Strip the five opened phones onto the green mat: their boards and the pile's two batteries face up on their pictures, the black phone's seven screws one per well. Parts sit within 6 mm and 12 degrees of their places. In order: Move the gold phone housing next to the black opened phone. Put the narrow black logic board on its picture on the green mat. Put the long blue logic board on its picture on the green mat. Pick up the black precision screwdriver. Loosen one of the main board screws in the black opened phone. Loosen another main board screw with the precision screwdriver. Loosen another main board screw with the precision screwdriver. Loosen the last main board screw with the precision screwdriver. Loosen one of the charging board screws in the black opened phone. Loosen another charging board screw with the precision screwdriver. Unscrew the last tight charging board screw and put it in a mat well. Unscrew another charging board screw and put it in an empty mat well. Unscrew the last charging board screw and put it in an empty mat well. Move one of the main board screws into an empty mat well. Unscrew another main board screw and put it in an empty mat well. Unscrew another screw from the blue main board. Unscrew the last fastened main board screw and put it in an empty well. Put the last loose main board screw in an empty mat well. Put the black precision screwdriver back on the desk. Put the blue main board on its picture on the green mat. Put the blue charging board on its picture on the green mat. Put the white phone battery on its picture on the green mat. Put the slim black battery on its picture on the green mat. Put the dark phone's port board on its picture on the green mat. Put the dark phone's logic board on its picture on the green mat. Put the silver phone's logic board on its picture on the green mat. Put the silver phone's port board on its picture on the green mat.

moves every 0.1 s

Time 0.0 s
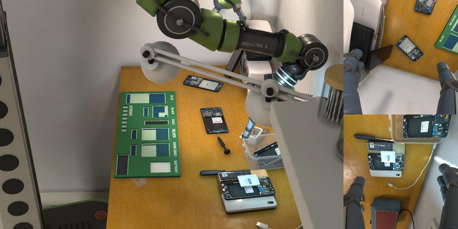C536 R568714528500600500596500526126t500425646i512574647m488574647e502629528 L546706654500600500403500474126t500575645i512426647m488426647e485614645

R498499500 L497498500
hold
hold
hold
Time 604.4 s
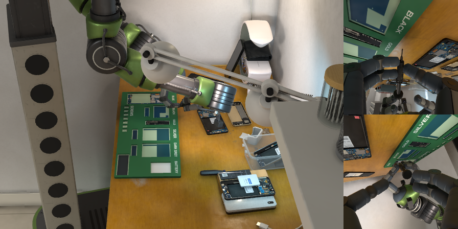C536 R520740594443558559420480443036t500473630i512526630m488526631e459663544 L508752607525582448590500543006t500512629i512490630m488489630e414660662

R524498503493464493500 Lt500495497i500505497m500506496
R524498504493462492500 Li500504498m500506497
R523497504494462492500 L499499500t500495498m500505498
R522497504495462491500
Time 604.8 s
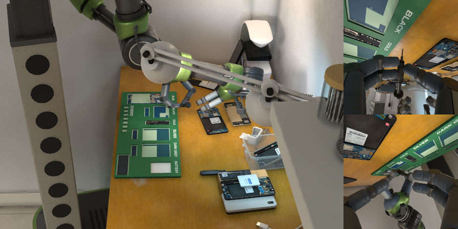C536 R528739595430567525450480416036t500473630i512526630m488526631e479662548 L508752607525582448590500543006t500513630i512490629m488489630e414660662

R522497504497462491500 Lm500504498
R521498504498462490500 L499499500i500503498
R521498504499462490500
R521498504500462490500 L500499500
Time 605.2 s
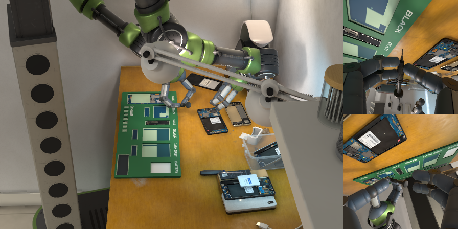C536 R535739595434575492490481402036t500473630i512526630m488526631e495658555 L508752607525582448590500543006t500513630i512490629m488489630e414660662

R521497504501462490500 L503500497501502500500i500503499
R520497504502462490500 L506500494503503501500
R520498503503462490500 L511501489505506502500
R520498502504462491500 L514501486507507503500t500495497
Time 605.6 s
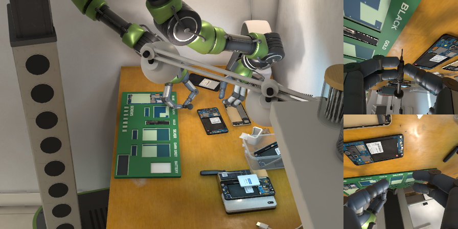C536 R543739596453582468532482407036t500473630i512526630m488526631e503653563 L511752605521584450592500539006t500512630i512489630m488489630e416661661

R520498502505462491500 L517502483507508503500
R519498502506463492500 L517502483508508503500
R519498502507463493500 L516502483508508503500
R519498501507462494500 L516502483508508502500
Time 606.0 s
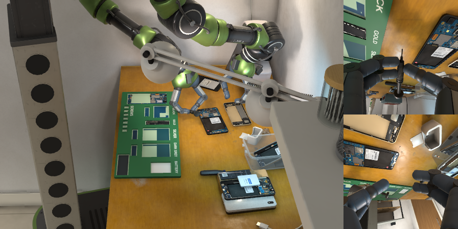C536 R550739596477588459567484428036t500473630i512526630m488526631e506651568 L516753599514589456595500530006t500512630i512489630m488489630e425662657

R520498501508462494500 L517502483508508502500
R520498501509462495500 L517502483508508502500
R519498500509462496500 L517502484508508502500
R519498500509462497500 L517502484509508502500
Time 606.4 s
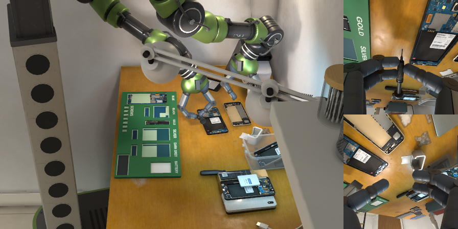C536 R558738597501593464591485463036t500473630i512526630m488526631e505650569 L522754594508593464598500521006t500512630i512489630m488489630e434663651

R520498500510462498500 L517502484509509502500
R521498500510462499500 L517502483509509501500
R521498499510462501500 L517502483508508501500
R521498499510462502500 L517502484508508501500
